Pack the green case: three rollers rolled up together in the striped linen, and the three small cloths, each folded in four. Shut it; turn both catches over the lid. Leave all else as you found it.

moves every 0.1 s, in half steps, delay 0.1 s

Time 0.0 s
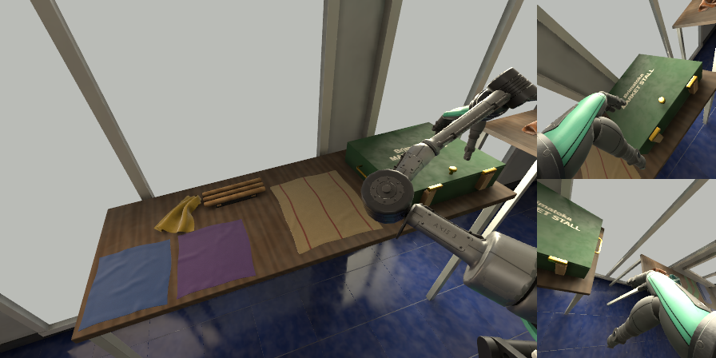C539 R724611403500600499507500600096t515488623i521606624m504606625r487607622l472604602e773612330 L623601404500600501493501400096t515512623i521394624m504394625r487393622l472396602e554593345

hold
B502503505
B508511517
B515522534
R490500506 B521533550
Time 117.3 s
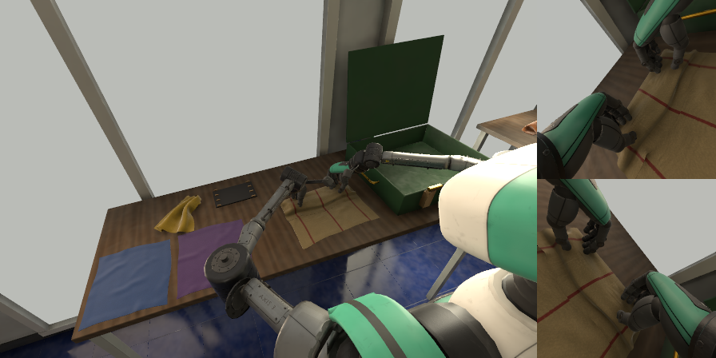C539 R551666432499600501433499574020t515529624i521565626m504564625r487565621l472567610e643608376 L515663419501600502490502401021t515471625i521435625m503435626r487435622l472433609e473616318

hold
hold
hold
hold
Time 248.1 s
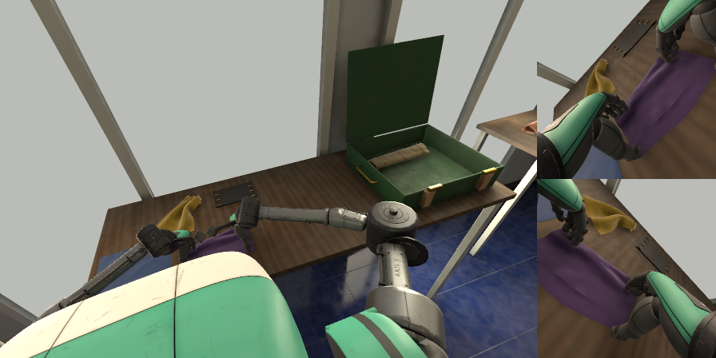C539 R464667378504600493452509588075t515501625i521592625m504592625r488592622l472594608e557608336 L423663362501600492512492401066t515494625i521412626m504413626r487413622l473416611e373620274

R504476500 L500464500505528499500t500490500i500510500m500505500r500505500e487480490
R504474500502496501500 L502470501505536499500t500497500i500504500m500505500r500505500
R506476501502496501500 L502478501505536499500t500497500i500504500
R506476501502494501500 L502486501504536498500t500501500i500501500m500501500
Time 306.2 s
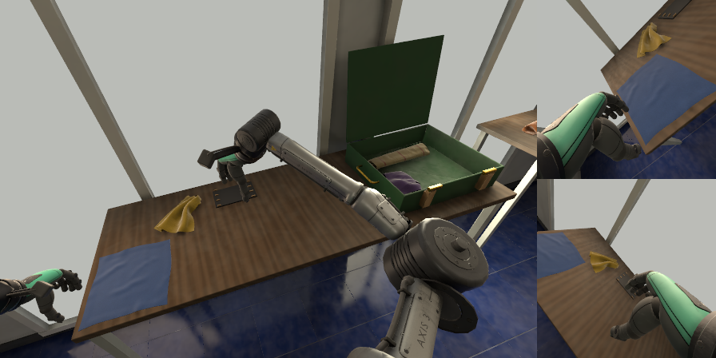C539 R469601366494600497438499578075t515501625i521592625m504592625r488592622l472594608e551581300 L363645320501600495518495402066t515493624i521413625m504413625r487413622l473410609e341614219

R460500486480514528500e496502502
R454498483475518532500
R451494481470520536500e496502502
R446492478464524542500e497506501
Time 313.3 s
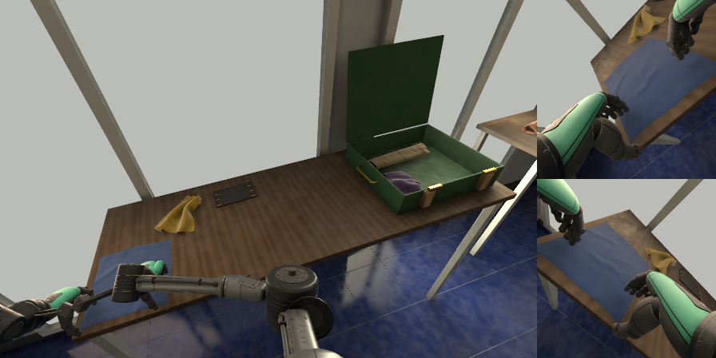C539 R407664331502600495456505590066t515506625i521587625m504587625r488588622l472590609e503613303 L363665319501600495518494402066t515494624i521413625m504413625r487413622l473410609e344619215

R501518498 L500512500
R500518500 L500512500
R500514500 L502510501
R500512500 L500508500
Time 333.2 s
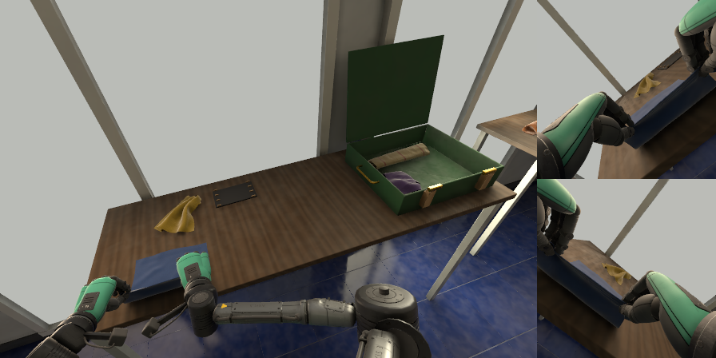C539 R434653340478588541459453578000t514541625i519551626m502546625r488547622l473549609e541613293 L393651329494588547512547413000t514462625i520449626m503453625r487453621l473451609e354629211

R493484533486500492500 L488486532482502499500
R495488534486500492500 L487490534482502499500
R494494535484502491500 L486494536482502499500
R494496535483502490500 L486498536482502499500
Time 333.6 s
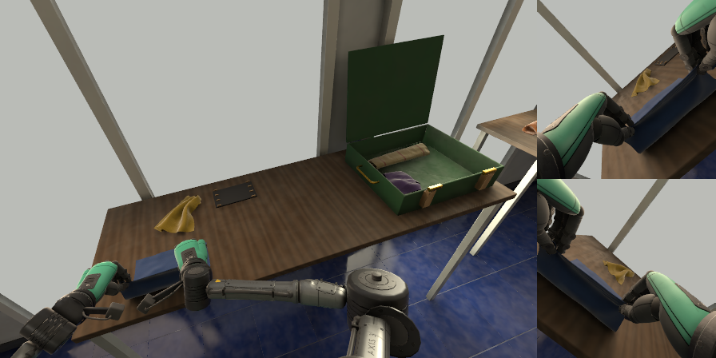C539 R432651347483594531457465583000t514541625i519551626m502546625r488547622l473549609e537609299 L391649336496594535511535407000t514462625i520449626m503453625r487453621l473451609e353626223

R494498535483502490500 L486500536480502498500
R494502535484502491500 L488502537480502498500
R494506535483502493500 L486506536482502499500
R495508534483502493500 L487510534482502499500
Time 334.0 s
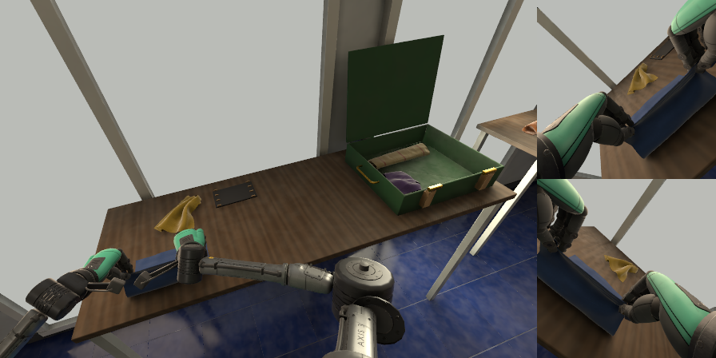C539 R431651352489597521456476586000t515541625i519552626m502546625r488547622l473549609e532607302 L390649342498597524509524403000t514462625i520449626m503453625r487453621l473451609e354624231

R495510534484502491500 L487512534482502499500
R493512533484502491500 L487512534482502499500
R494514531486502492500 L487516531484502500500
R495516529486502492500 L488518530484502500500
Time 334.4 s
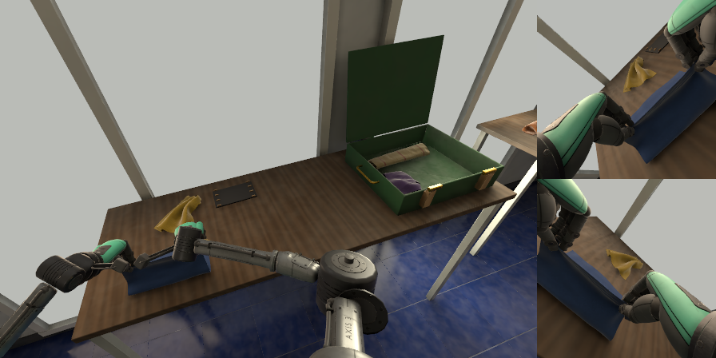C539 R429654359495599509455489589000t515541625i519552626m502546625r488547622l473549609e524605306 L388652349500599511507511401000t514462625i520449626m503453625r487453621l473451609e358621242

R495520529486502492500e471490511 L489522528484502500500
R495520529487502495500 L488520530486502501500
R496520528488502493500 L489522528487502499500
R497520526488502493500 L490520526488500500500
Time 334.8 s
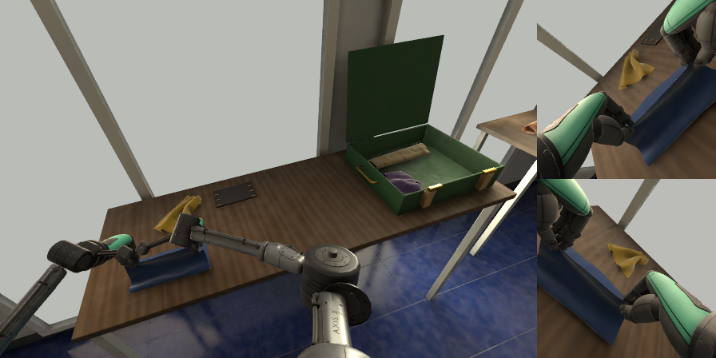C539 R428658364499600500456500590000t515541625i519552626m502546625r488547622l473549609e518604308 L386656355500600500505500400000t514462625i520449626m503453625r487453621l473451609e362619249

R497516521490500494500 L490518522488500500500
R499512518493500496500 L490514517490500501500
R502508513495502497500 L493510512
R502506508 L495506504497500501500
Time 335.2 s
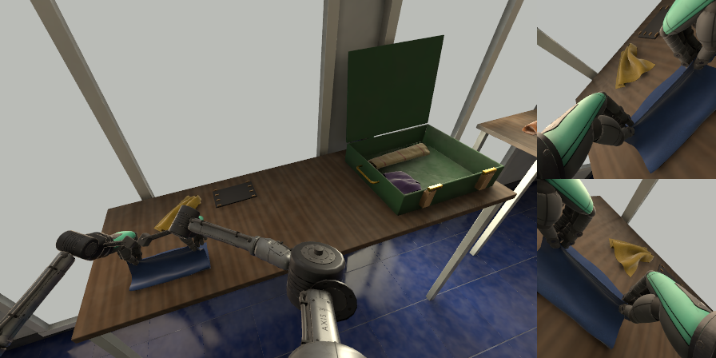C539 R427660367503600494456507590000t515541625i519552626m502546625r488547622l473549609e513604309 L385659358501600493505493400000t514462625i520450625m503453625r487453621l473451609e365616255

L495502501499500502500
hold
hold
L497502498
R503502502 L496504500
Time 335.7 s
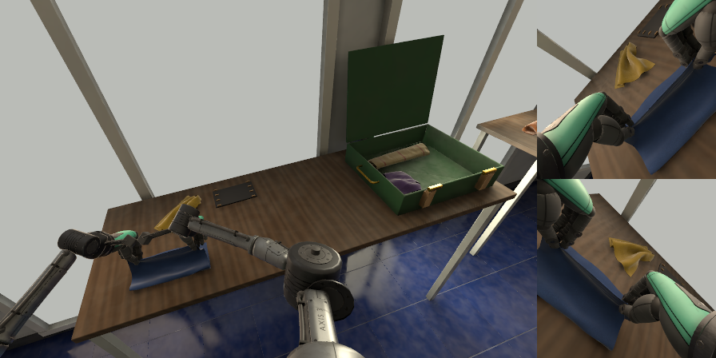C539 R427661367503600493457507590000t515541625i519552626m502546625r488547622l473549609e512604309 L385659359501600493504493400000t514462625i520450625m503453625r487453621l473451609e365616255

R501504505498498499500 L494506503497500501500
R500510512495498497500 L493510508495500501500
R498512515493498496500 L491514511492498502500
R499516518493498496500 L492518514490498501500
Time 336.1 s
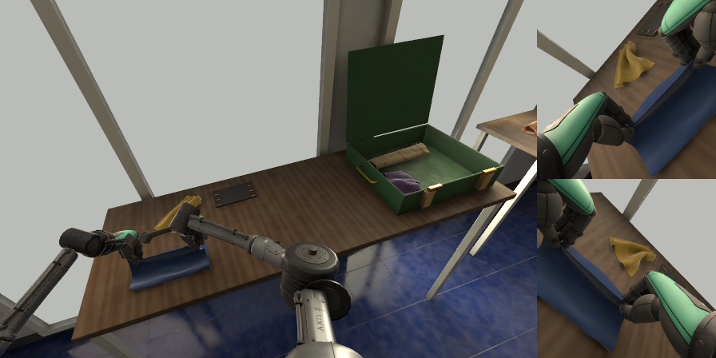C539 R426662368504600491456510589000t515541625i519552626m502546625r488547622l473549609e511604309 L385660360501600491504491401000t514462625i520450625m503453625r487453621l473451609e366616256

R498516520493500496500 L491518516491498499500
R499516518494500494500 L492518514493500500500
R499514513496500495500 L491514511495500501500
R501512510495500497500 L492512509495500501500
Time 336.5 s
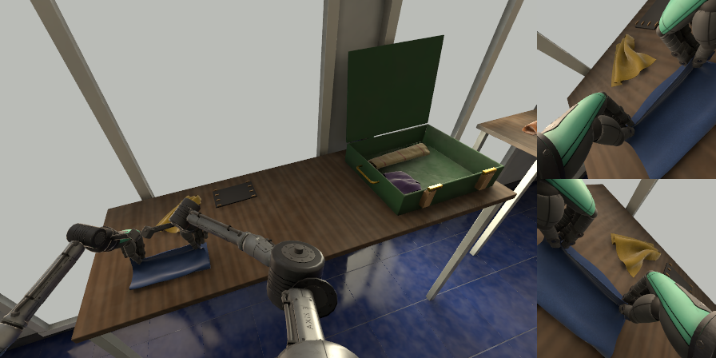C539 R425665372507599486455516588000t515541625i519552626m502546625r488547622l473549609e503603309 L384664363501599485504485401000t514462625i520450625m503453625r487453621l473451609e371612262

R501510510 L494510506
L494506503
R502504504
L496502500
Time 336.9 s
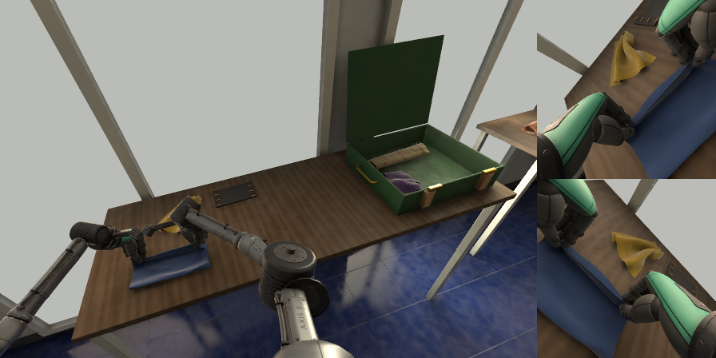C539 R425666373507598484455517588000t515541624i519552626m502546625r488547622l473549609e501603309 L383665364501599483504483402000t514462625i520450625m503453625r487453621l473451609e373611264

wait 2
Rt504528486i500482492m502493496r500501500 Lt504470486i499516493m502507496r500499500
Rt502516493i501492497m501501499r499504500l498507501 Lt503482492i500506497m501498499r499492502l498493501
Rt501492499i501512500m501518501r498518502l497520502 Lt501505499i500486501m500483501r498480502l497482502
Rt500474500i500522500m500527501r499531501l499527500 Lt500522499i500473500m500474500r500471501l500471500
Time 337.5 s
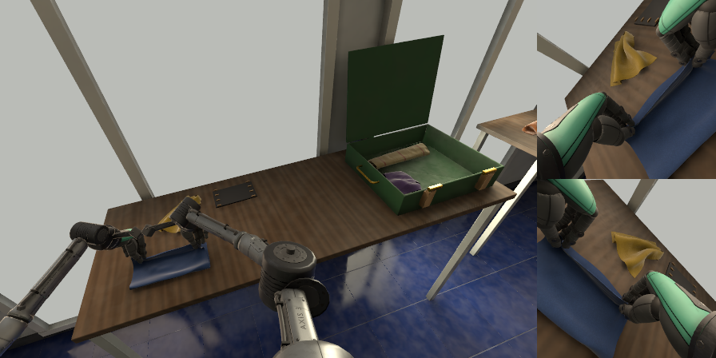C539 R425666373507599484455517588000t515542624i520553626m502547625r488548622l472551610e501603309 L383665364501599483504483401000t515462625i522449626m504452626r487451622l472450610e373611264

R502500501t499470501i500525499m501525501r500522500 Lt500528501i499477500m500474500r501480499l501477499
Rt499479500m501514499r502510498l502511499 Lt499520500i500483499r502492498
Rt500493500m501508499r501507499l502507499 Lt499507500i500494499m500492499r501494499l501494499
Ri500502500
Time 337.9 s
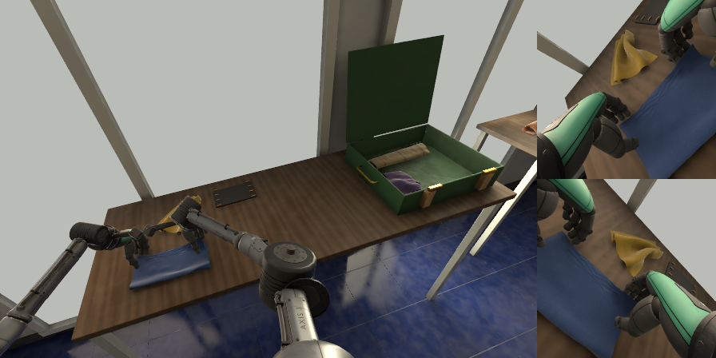C539 R425666373507598484456517588047t515515624i521579626m504576625r487575622l471578610e501603309 L383665364501599483505483402048t515485624i521422626m504422626r487425622l472421610e373611264

Rr500504500 Lm500499500
hold
L500498500
hold
R500498500 L499498502
R499498502 L499498502
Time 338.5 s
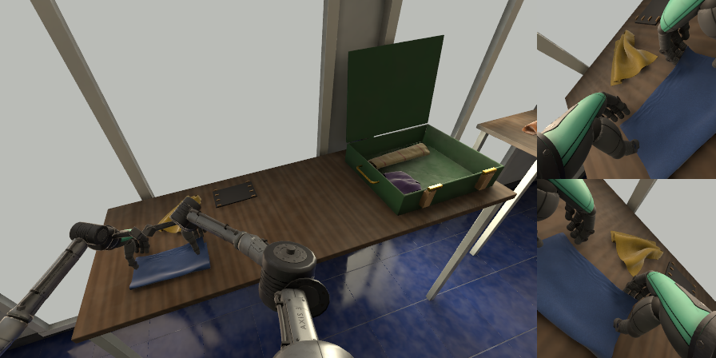C539 R425666373507598484456517588050t515514624i521580626m504579625r488580622l473582609e501603309 L383665364501599483505483402050t515486624i521421625m504420625r488420622l472418609e373611264

hold
R499498502 L501498503
hold
R501496503 L499498502
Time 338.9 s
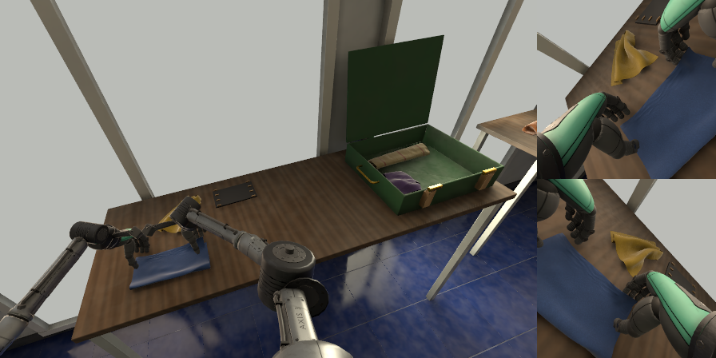C539 R425666373507599484456517588050t515514624i521580626m504579625r488580622l473582609e501603309 L383665364501599483505483402050t515486624i521421625m504420625r488420622l472418609e373611264

hold
L499496502
hold
R500498500
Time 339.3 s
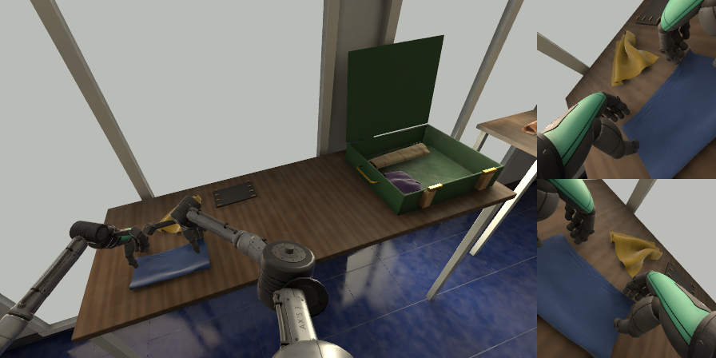C539 R425666374507599484456517588050t515514624i521580626m504579625r488580622l473582609e500603309 L383664365501599483505483402050t515486624i521421625m504420625r488420622l472418609e373610264

hold
hold
hold
hold
